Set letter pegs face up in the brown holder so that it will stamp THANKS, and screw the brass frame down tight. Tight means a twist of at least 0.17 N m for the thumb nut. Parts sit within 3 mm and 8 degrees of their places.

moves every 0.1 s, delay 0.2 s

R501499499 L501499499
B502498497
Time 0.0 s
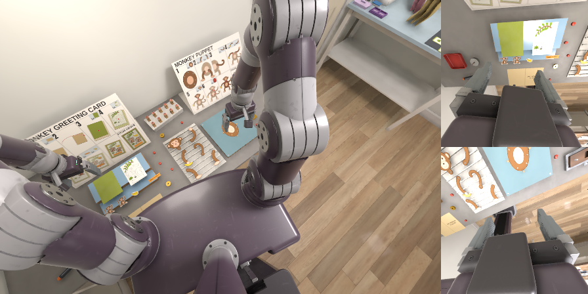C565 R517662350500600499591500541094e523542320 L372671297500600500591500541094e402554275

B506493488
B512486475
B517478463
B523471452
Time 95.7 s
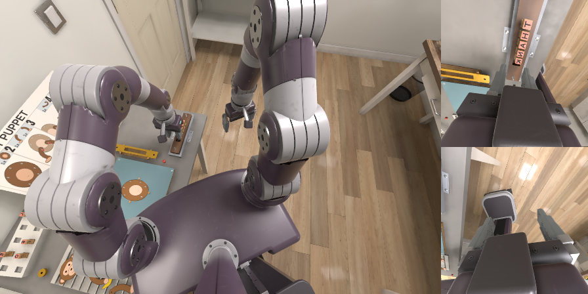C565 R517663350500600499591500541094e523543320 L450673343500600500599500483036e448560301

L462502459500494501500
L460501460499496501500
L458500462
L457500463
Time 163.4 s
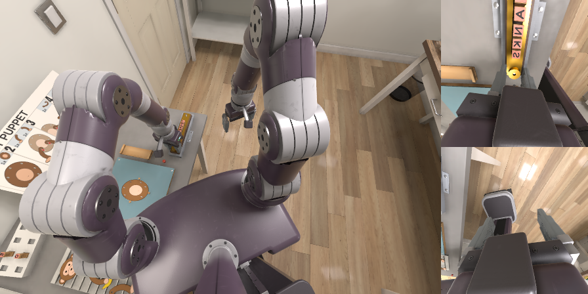C565 R517663350500600499591500541094e523543320 L450681333502600498595498469033e448562301

L500499498500501500492
hold
hold
L500499499500503500500
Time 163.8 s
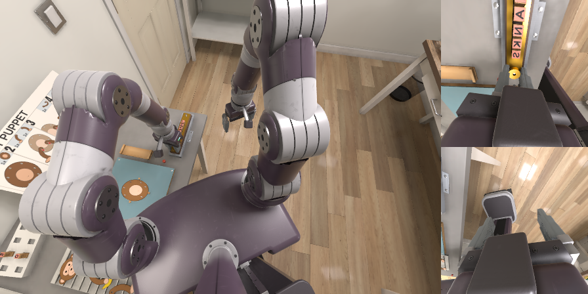C565 R517663350500600499591500541094e523543320 L450681332502600498595498469024e448562301

L500499499500520499492
L500500499501539499500
L500500499501548499500
L500500499501550499500
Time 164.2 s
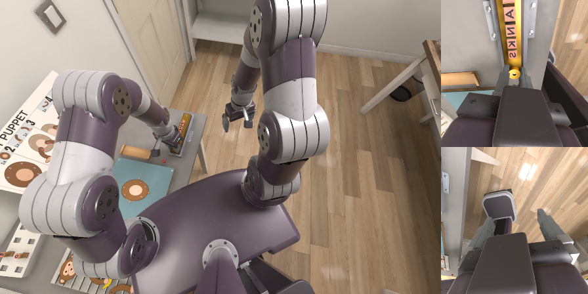C565 R517663350500600499591500541094e523542320 L450681332502600498590497457023e448562301

L500500499501550499500
L500500499501549499500
L499500498501549499500
L500500498501550499500
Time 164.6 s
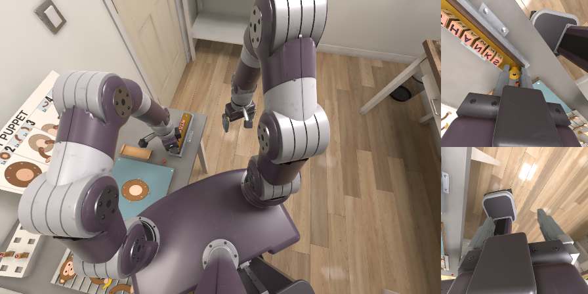C565 R517663350500600499591500541094e523543320 L450681333501600498539498408023e448562301

L500500498501550499500
L500500498501550499500
L500500498501550499500
L499500498501550499500
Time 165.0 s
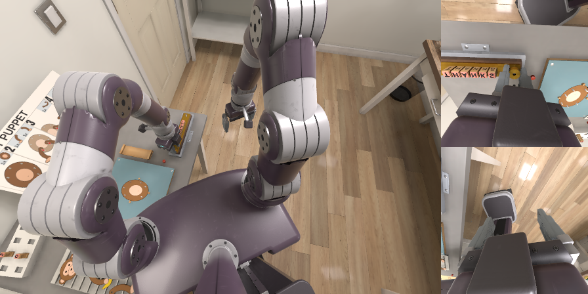C565 R517663350500600499591500541094e523543320 L450681332501600498458499409023e448562300

L499500498501550498500
L499500498501546498500
L500500498501529499500
hold
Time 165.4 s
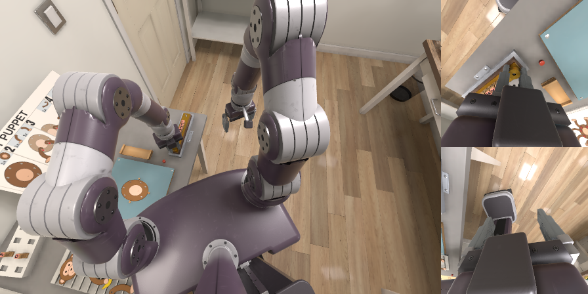C565 R517663350500600499591500541094e523543320 L450682333501600498408501462023e448562300

hold
hold
L499500498500481500510
L499499498500461500500
